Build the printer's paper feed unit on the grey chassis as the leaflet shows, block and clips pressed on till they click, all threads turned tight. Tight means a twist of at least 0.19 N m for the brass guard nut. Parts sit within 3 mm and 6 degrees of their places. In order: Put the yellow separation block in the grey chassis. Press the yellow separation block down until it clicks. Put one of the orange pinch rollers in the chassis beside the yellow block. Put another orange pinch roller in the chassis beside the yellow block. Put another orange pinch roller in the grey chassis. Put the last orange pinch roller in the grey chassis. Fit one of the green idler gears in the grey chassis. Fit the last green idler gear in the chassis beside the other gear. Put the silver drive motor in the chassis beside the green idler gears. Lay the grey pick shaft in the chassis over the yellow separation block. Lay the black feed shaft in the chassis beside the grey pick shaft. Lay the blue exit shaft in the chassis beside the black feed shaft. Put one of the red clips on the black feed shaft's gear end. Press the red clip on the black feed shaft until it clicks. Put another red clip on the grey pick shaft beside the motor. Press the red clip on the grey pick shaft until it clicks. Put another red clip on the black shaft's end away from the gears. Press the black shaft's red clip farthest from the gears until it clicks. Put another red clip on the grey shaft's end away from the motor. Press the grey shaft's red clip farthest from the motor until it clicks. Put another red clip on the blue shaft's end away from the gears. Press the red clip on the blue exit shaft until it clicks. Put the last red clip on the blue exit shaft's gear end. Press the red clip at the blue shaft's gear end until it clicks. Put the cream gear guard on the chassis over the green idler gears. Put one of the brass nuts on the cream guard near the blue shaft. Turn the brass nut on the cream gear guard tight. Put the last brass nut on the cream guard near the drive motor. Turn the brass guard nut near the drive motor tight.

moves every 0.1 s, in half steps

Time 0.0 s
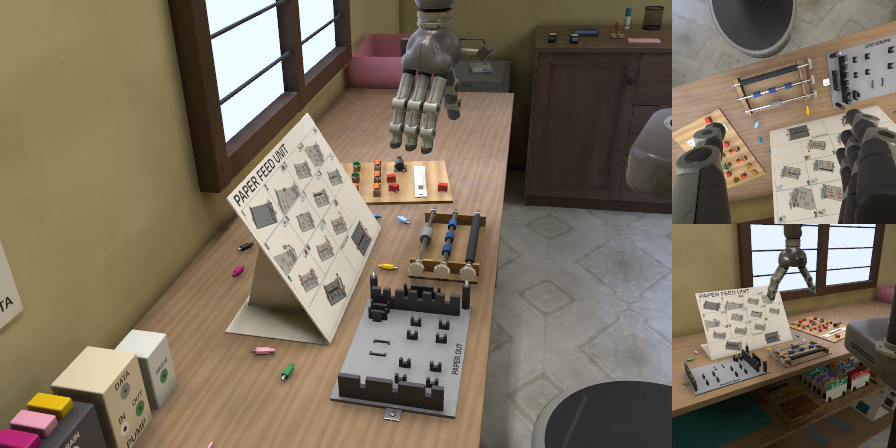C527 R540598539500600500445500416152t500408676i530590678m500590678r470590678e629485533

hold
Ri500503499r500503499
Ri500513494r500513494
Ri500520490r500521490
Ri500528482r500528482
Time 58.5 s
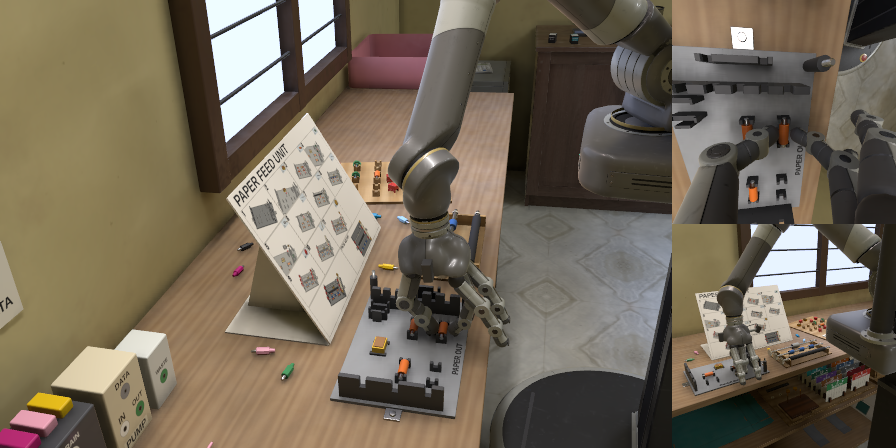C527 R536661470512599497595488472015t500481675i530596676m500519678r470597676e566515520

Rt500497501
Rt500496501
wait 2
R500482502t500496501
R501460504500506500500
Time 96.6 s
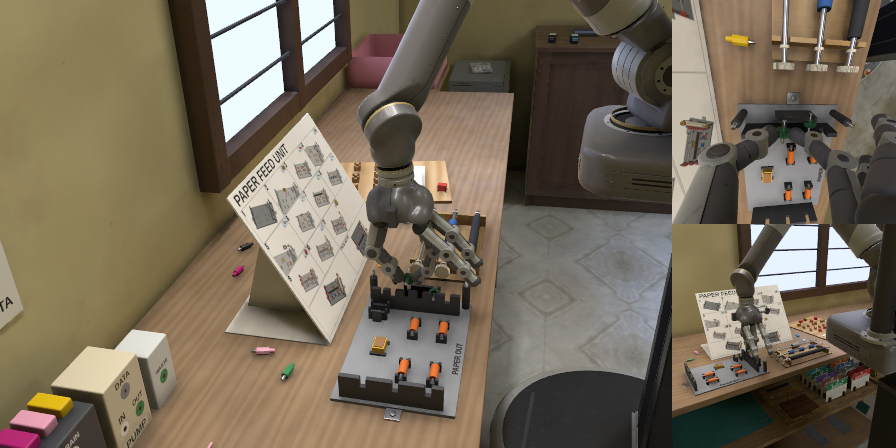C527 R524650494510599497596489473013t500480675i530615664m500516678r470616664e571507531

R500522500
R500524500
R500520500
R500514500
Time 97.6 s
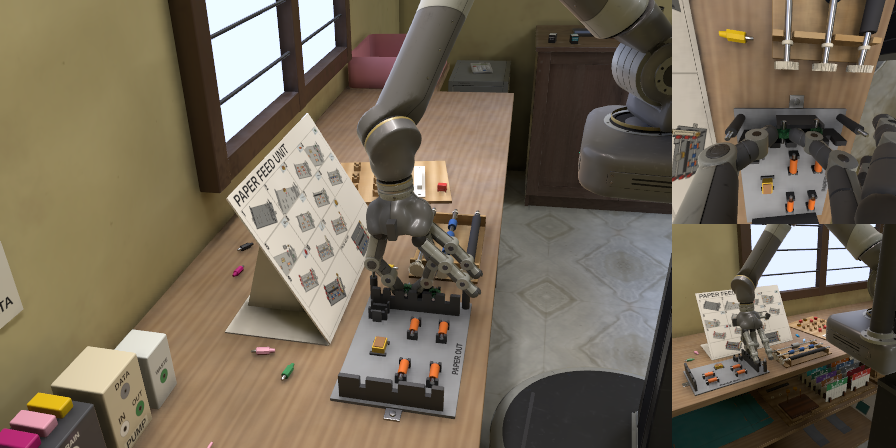C527 R524656494510599497596490473013t500480675i530616664m500516678r470618663e568510531

Rt500497500i500499501m500503500
Rt500496500m500504500
Rt500496500m500504500
Rt500496500m500505500
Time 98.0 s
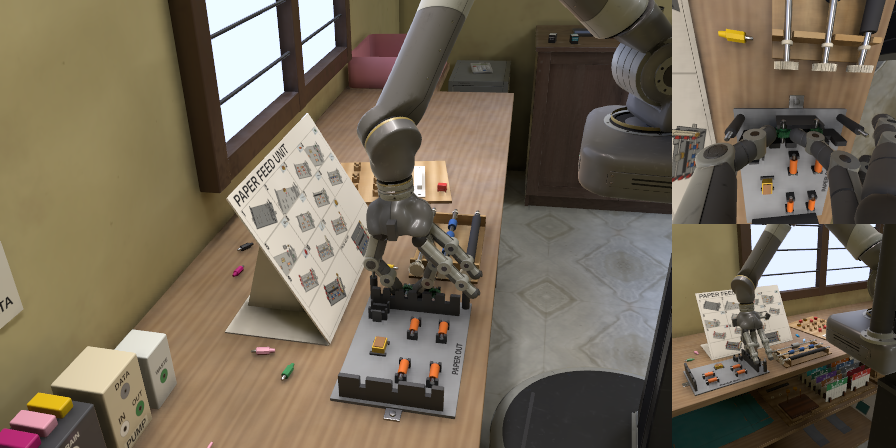C527 R524656494510599497596489473017t500477675i530615664m500518677r470616664e568510531

Rt500496500m500505501
Rt500496500m500506501r500500499
hold
Rm500505501r500501499
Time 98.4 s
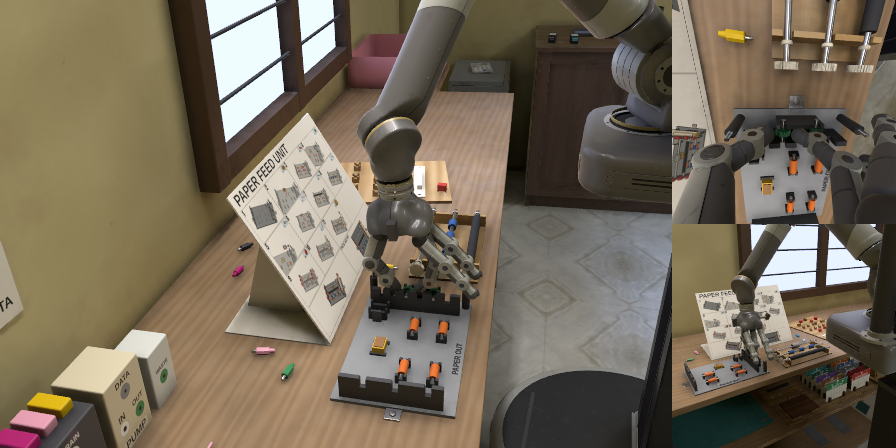C527 R524656494510599497596489473023t500474675i530615664m500521677r470615665e568510531

hold
Rt500499501i500509492m500504501r500509493
Rt500501500i500508494m500497499r500506495
Rt500505499i500501499m500491497r500499500
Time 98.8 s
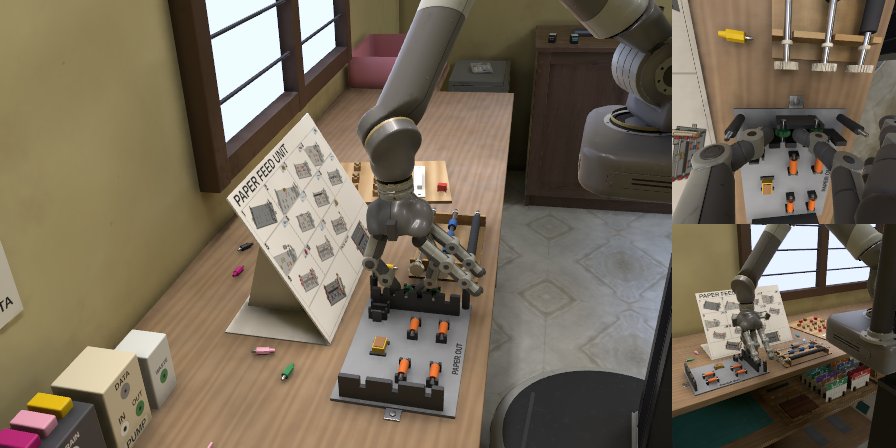C527 R524656494510599497596489473025t500474675i530621660m500522678r470622660e568510531

R500490500i500497503m500492498r500497503
R500472500t500502499i500498501m500498499r500499500
R506456513500516500500t500498501i500504497m500506502r500505496
R516450535502542500500t500496501i500506495m500509502r500506495
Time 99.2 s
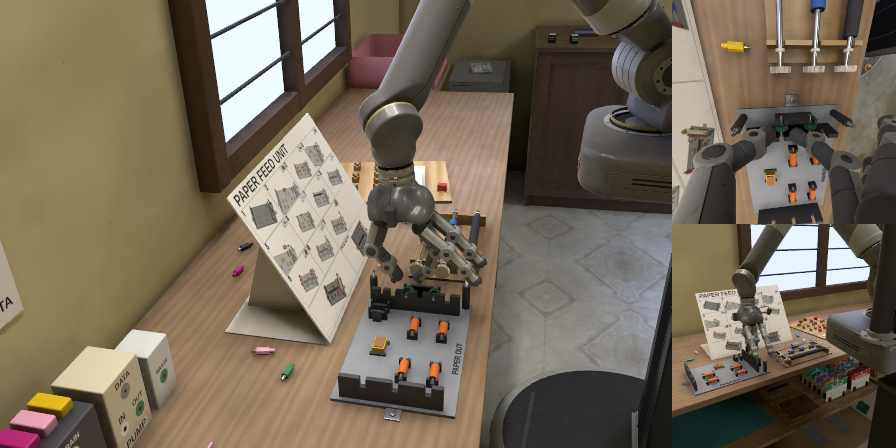C527 R525649496510599496592490463020t500476675i530622659m500519677r470622659e572506532

R523460555502564500500
R527478564502578500500m500504501
R526492570502584498500
R524498571500586498500
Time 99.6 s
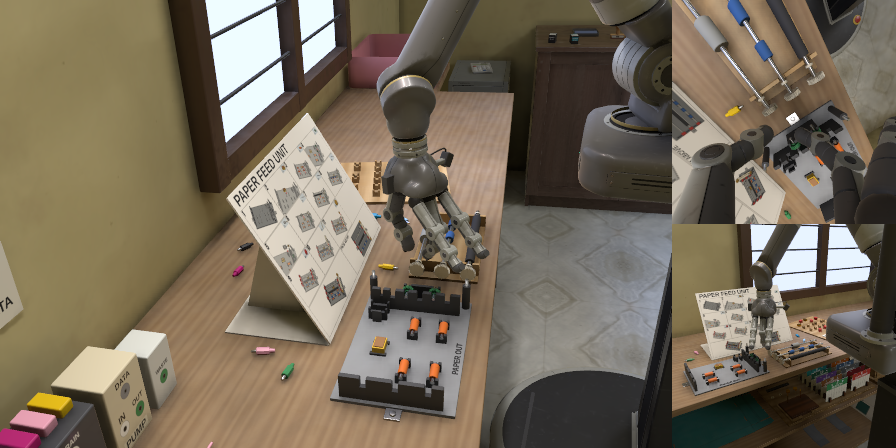C527 R530644510506600493555491417028t500474675i530625657m500525678r470625656e582498536

R519498573500586498500e527480507
R515496574502584498500e526482505
R514496572502584498500e523486508
R513498573501586496500
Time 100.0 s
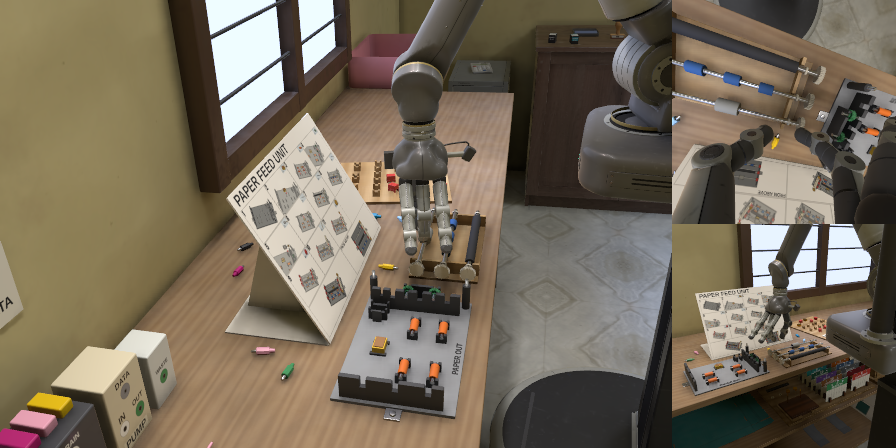C527 R534644527502600491490491401028t500474675i530625657m500525678r470625657e588494538

R515498576501584496500
R515498574500584498500
R514496572500584498500
R513496573500584498500
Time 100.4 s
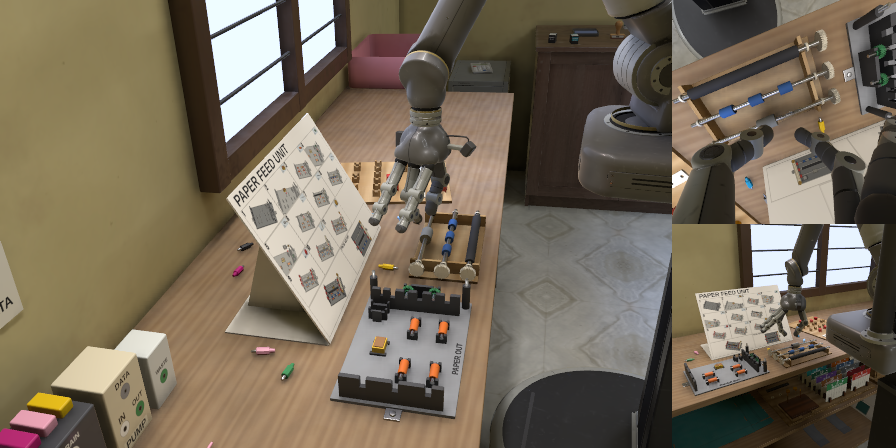C527 R537643543497600491431491428028t500474675i530625657m500525678r470625657e591492541

R513498573500586498500
R513498573498586498500
R514498572498584498500e502498500
R514498572498584498500
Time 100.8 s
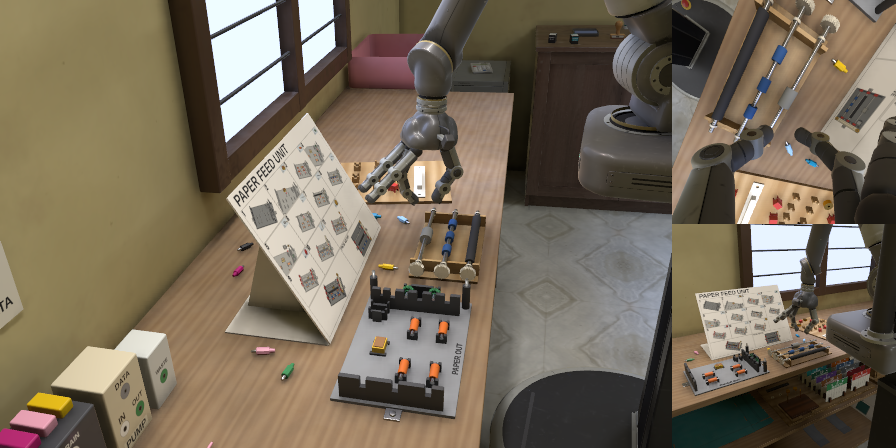C527 R540643560493599492401492488028t500474675i530625657m500525678r470625657e593491543

R510498571498584498500
R507500574500584498500
R503502576500584500500
R499502575498584502500
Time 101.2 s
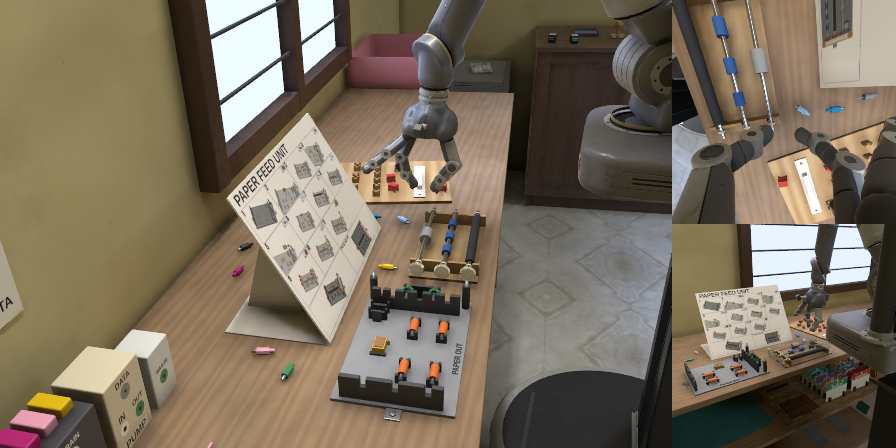C527 R541643577490599496415493552028t500474675i530625657m500525678r470625657e591492544

R496502577498584500500
R496502579500584500500e467520492
R496502577500584502500e465522490
R497502575500586502500
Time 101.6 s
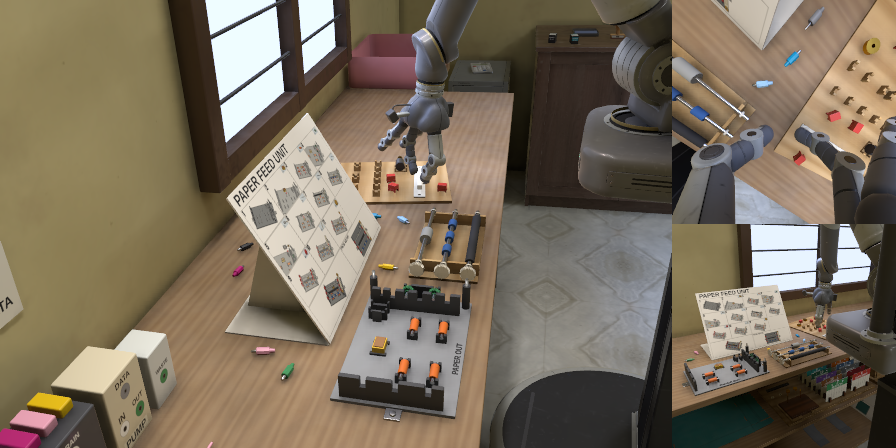C527 R540643594489599502466494594028t500474675i530625657m500525678r470625657e584496543

R496502577500586502500
R496502577500584502500
R497502575500584502500
R497502575502584502500
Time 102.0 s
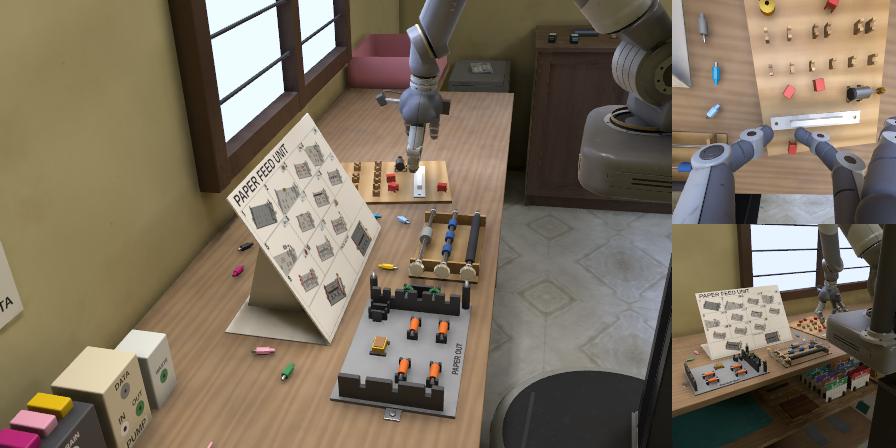C527 R539644612491599508532496595028t500474675i530625657m500525678r470625657e574504542

R496504577502584502500
R494504576502586502500
R492504580502586502500
R488504579502584502500
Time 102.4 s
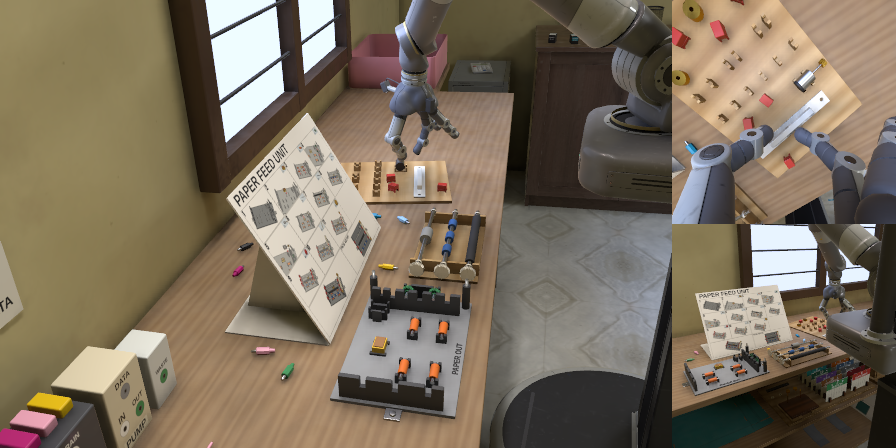C527 R538644629497599512584496555028t500474675i530625657m500525678r470625657e561517542

R484506580504586503500
R479510582504586503500
R482516568502570502500
R490522545502546500500e472564521
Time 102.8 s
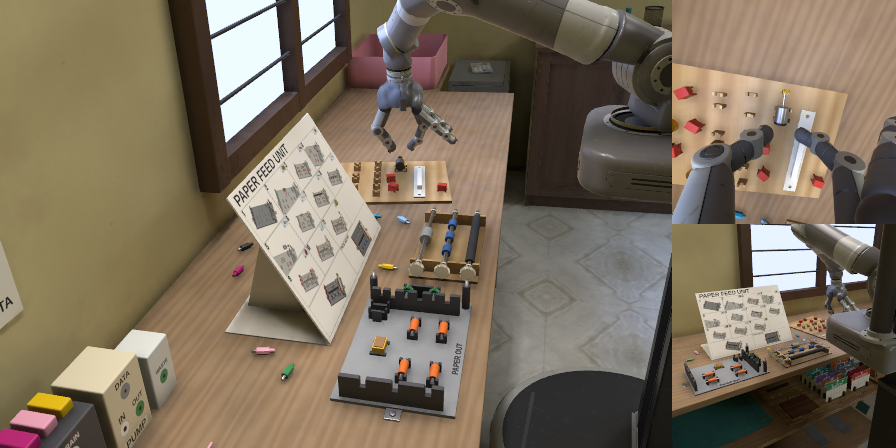C527 R534647645504599513600496499028t500474675i530625657m500525678r470625657e551536547

R496518524502526500500
R497510508
R500502502
hold
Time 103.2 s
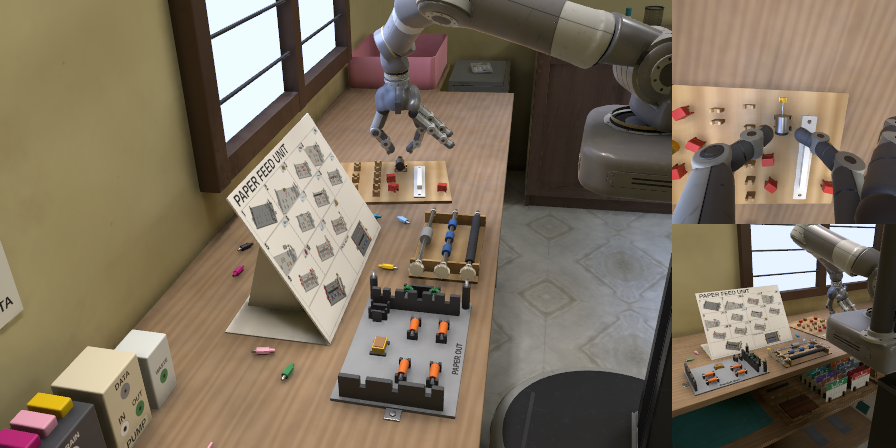C527 R534649647505599513600496492028t500474675i530625657m500525678r470625657e548542549

hold
R500510500t500497501m500502500
R500524500
R500534500m500502500
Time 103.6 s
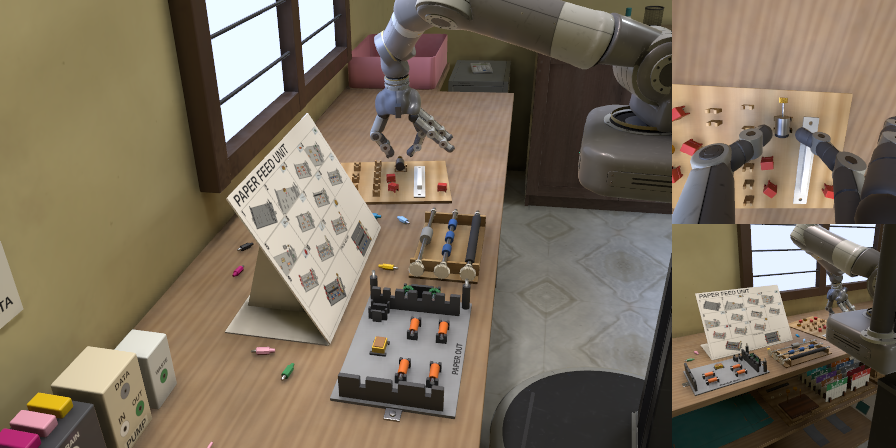C527 R534653647505599513600496492031t500472676i530625657m500526678r470625657e548543550

R500538500t500499500
R502532500
R500522500
R500510500
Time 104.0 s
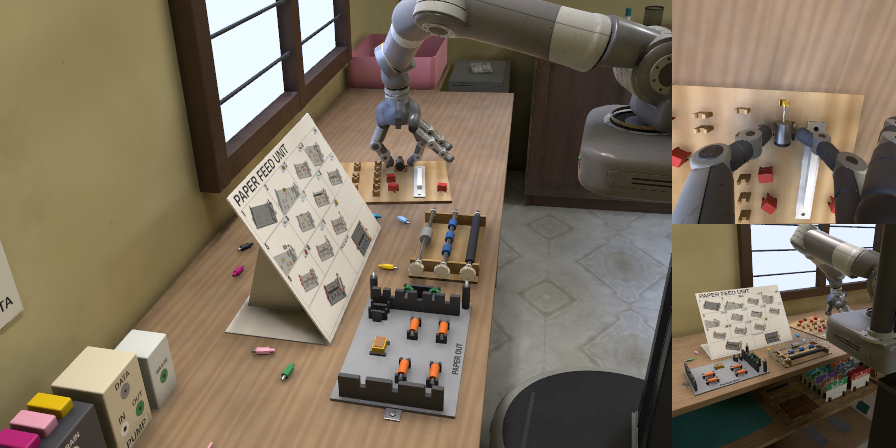C527 R534659647505599513600496492032t500471676i530625657m500527678r470625657e547547551

hold
hold
hold
Rt500505500m500494500
hold
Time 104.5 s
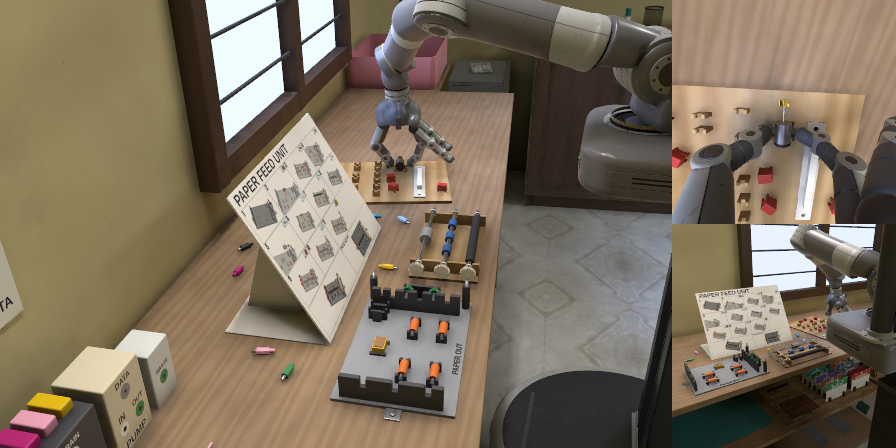C527 R534659647505599513600497492029t500473676i530625657m500525678r470625657e547547551

Rt500505500
Rt500505500m500494500
Rt500505500m500494500
Rt500502500m500498500
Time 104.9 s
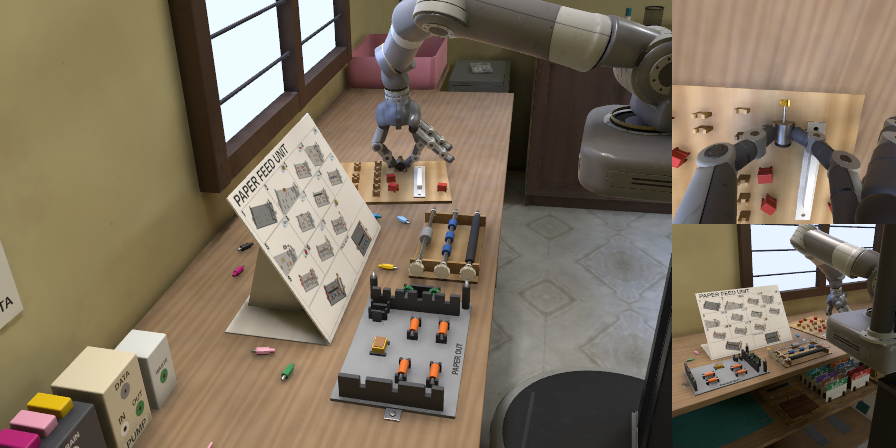C527 R534659647505599514600497492020t500477676i530625657m500520679r470625657e547547551

Rt500505498i500498501m500492497r500498501
Rt500510496i500495504m500483493r500495505
Rt500515494i500492507m500477490r500492507
Rt500514494i500492506r500492506
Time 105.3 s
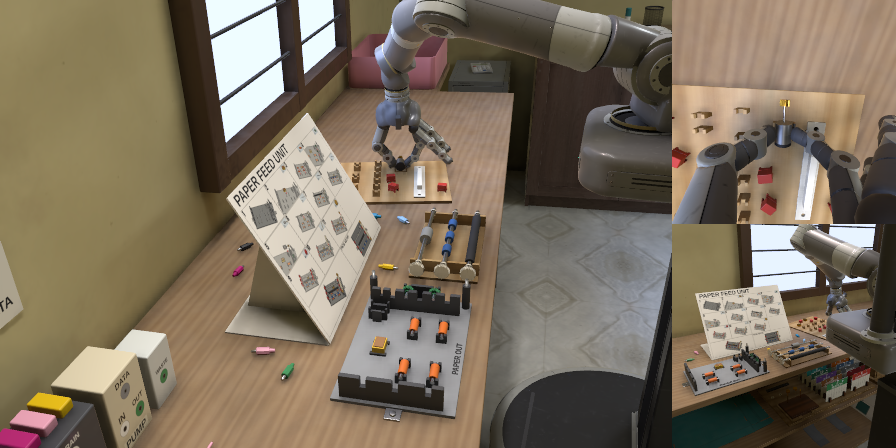C527 R534659647505599513600496492017t500478676i530620661m500519678r470620661e547547551

R500496500t500515494i500492506m500478490r500492506
R500488500i500492506r500492506
R500474500t500514495i500492505r500492505
R500458500i500492505r500492505
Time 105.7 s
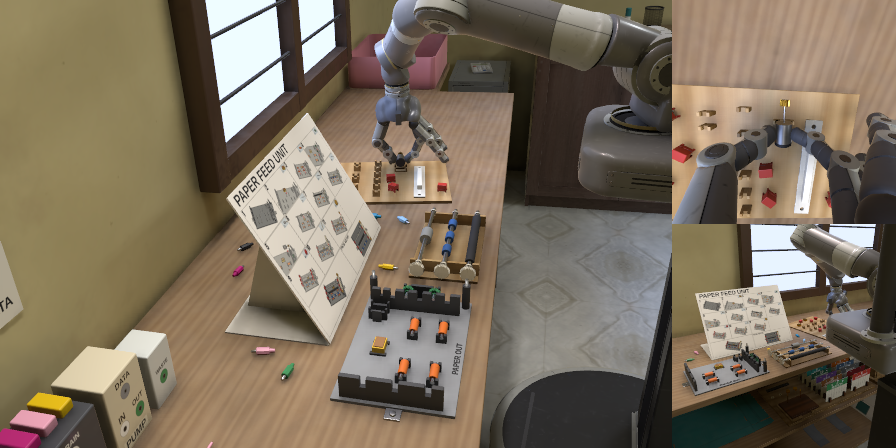C527 R534655647505599514600497492017t500478676i530609669m500519678r470610669e547545550

R500460500i500492505r500492505
R500480500i500492505r500492505
Ri500492505r500492505
hold
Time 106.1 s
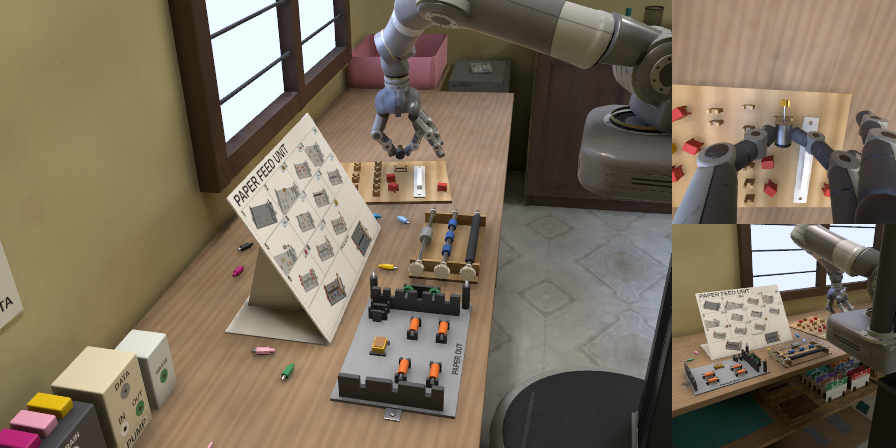C527 R534651647505599513600497492017t500478676i530601674m500518678r470602674e548542550

hold
Ri500508495r500508495
hold
Ri500509495r500509495
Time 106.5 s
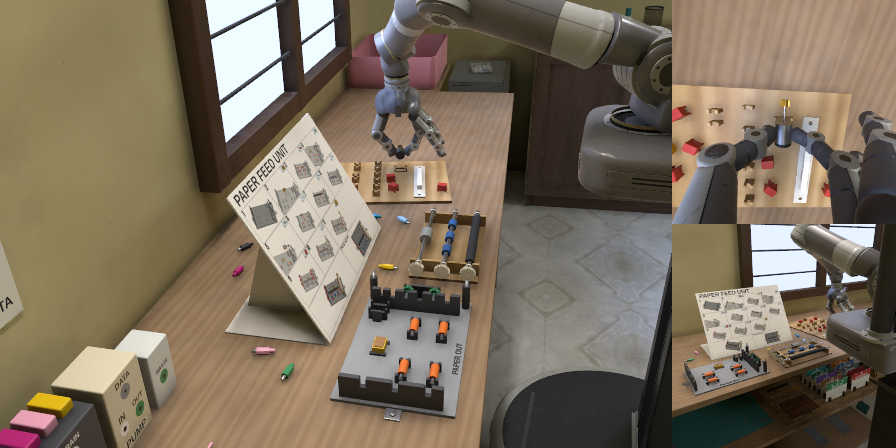C527 R534651647505599513600496492017t500478676i530605671m500518678r470606671e548542550

Ri500509494r500509494
Ri500509494r500509494
Ri500508494r500508494
Ri500508494r500508494
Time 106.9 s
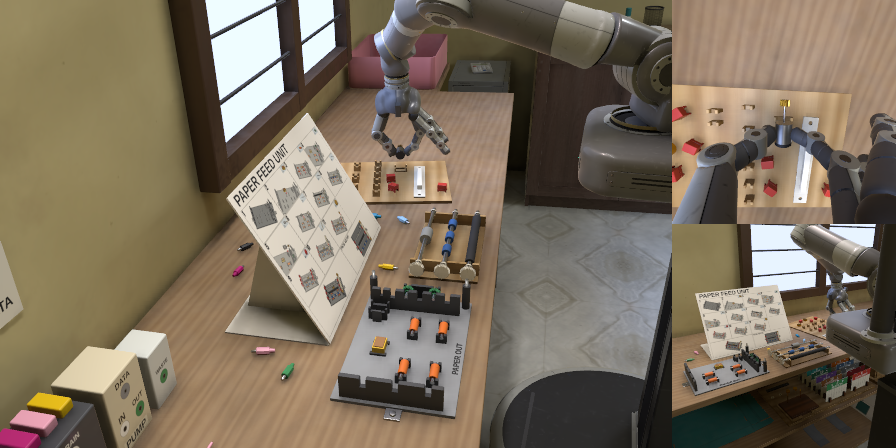C527 R534651647505599513600496492017t500478676i530615665m500518678r470615665e548542550

hold
hold
R511492475500478500500
R524482447500452500500
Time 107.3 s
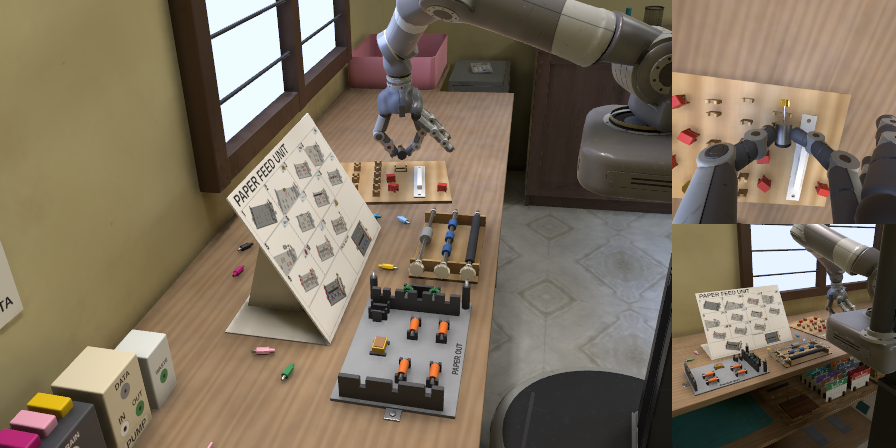C527 R535650644503599514600496504017t500478676i530619662m500518678r470619662e549539548

R534474423500434500500
R536472413500420500500e556398457
R530478410500414498500
R522486411500412498500
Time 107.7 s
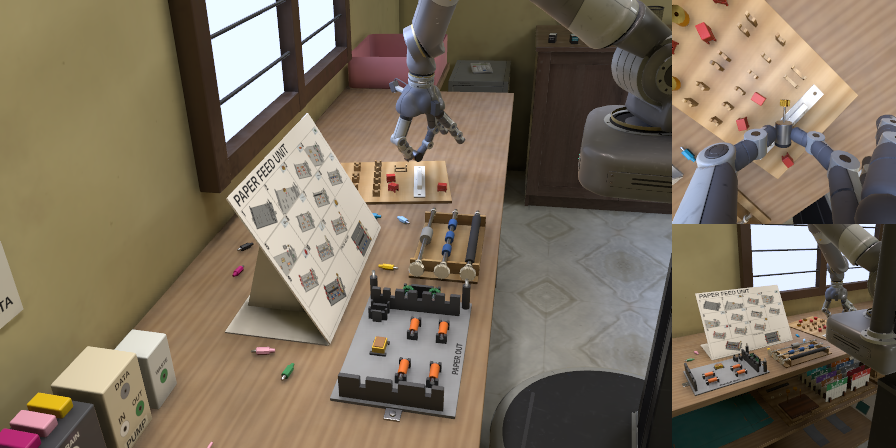C527 R541645627495599514584496555017t500478676i530619662m500518678r470619662e561518540

R514492413500412498500
R509496418500414498500
R507498418500414498500
R507498418500414498500
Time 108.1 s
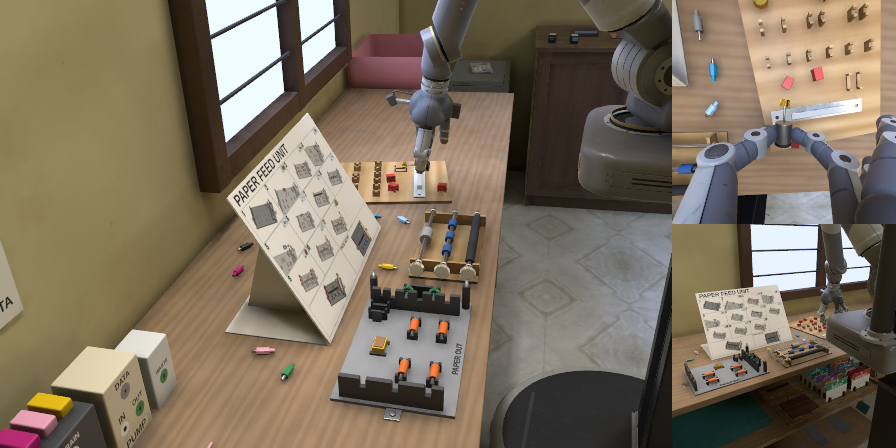C527 R544644605487599509522494597017t500478676i530619662m500518678r470619662e577501541

R505496418500414498500
R505496418500414500500
R505498418500412500500
R505498418500412500500
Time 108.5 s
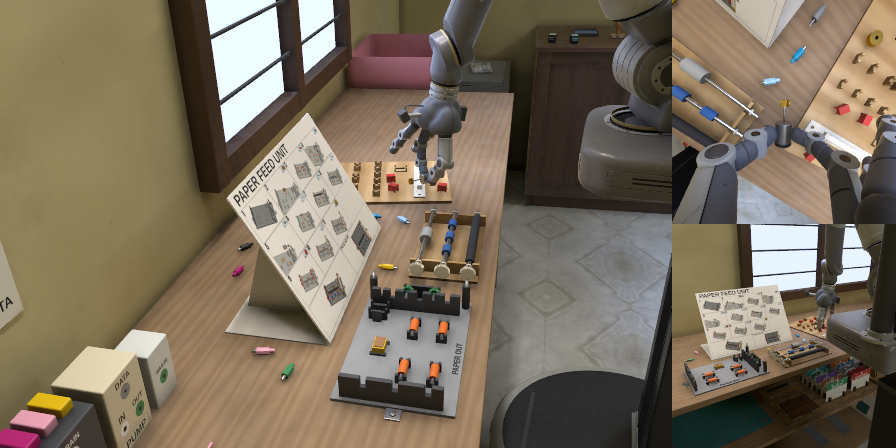C527 R545644586484599500455493589017t500478676i530619662m500518678r470619662e589493544

R505496418500414498500
R505496418500414498500
R502498419498414500500e517492497
R502500419498414500500e509494494
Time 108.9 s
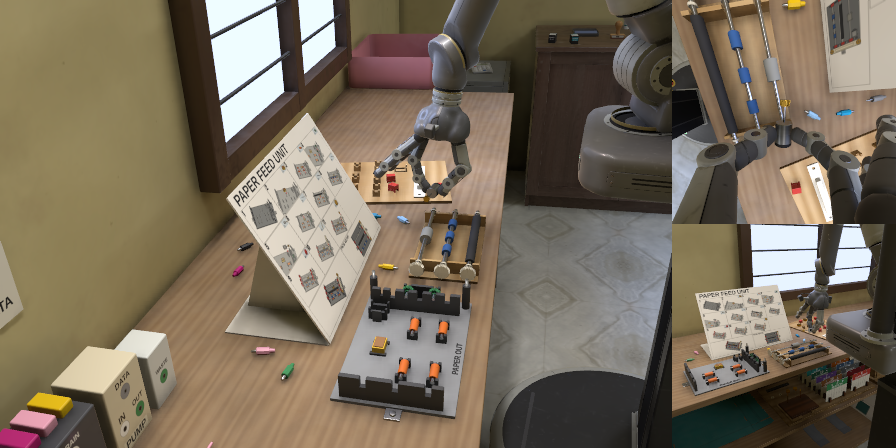C527 R546643570487599492413493549017t500478676i530619662m500518678r470619662e595490544

R494500420498414500500e503498492
R486500420500414500500e495502493
R477500425500414500500e485506491
R473502426498414500500e480510488
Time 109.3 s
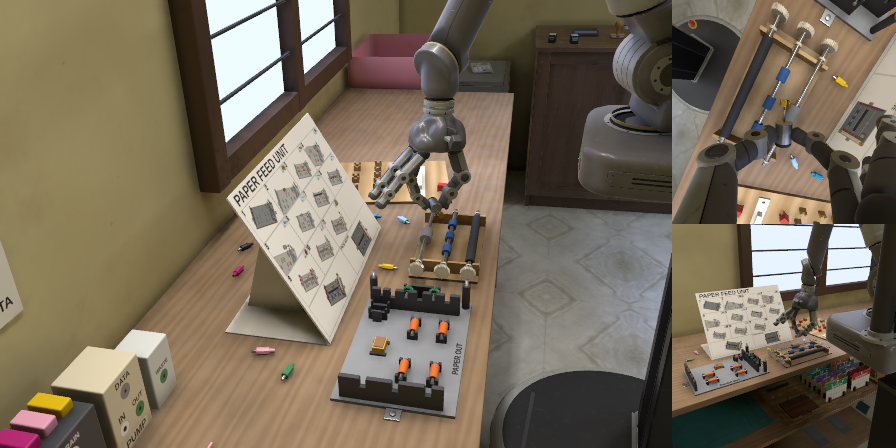C527 R543643552495599486402493483017t500478676i530619662m500518678r470619662e594490542

R471502426498414500500e476514488
R471502426498414502500e474514485
R469502425498414502500e473516483
R469502423500414500500
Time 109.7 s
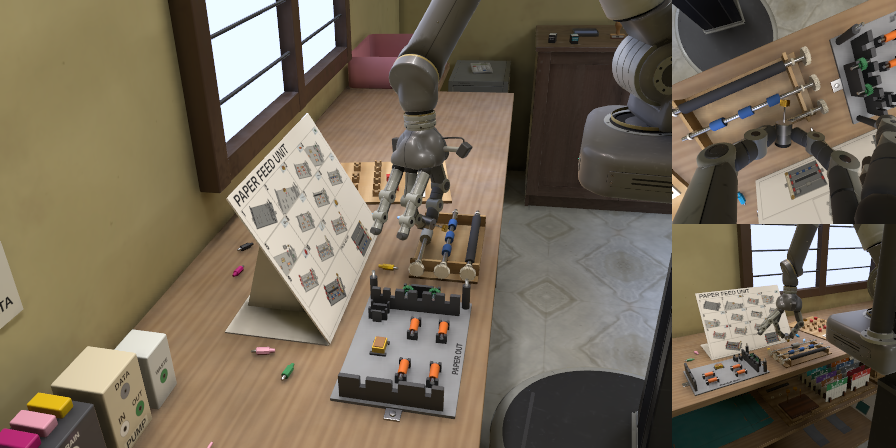C527 R536644533506599486442492419017t500478676i530619662m500518678r470619662e588493538

R469502423500414500500
R471502424498414502500
R471502426498416502500
R471502424498416500500
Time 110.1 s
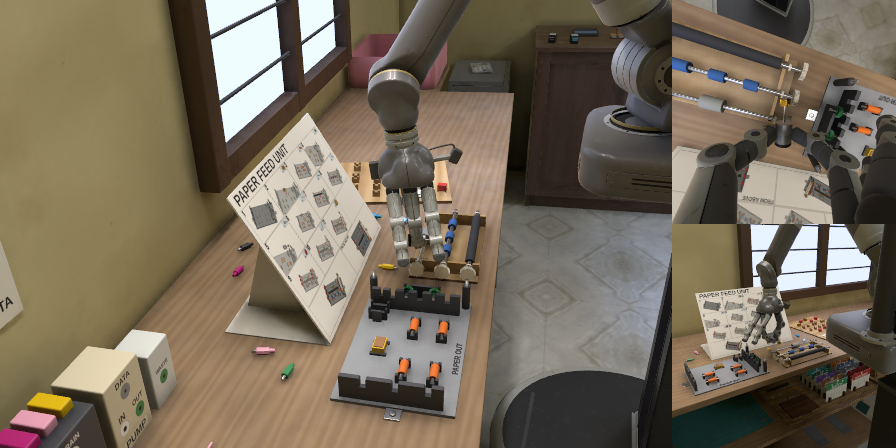C527 R529644516514599492505491401017t500478676i530619662m500518678r470619662e582498533

R471504422498416500500
R469504423500414500500e470528464
R462502428500414500500e468532462
R454504429500414500500e464538465
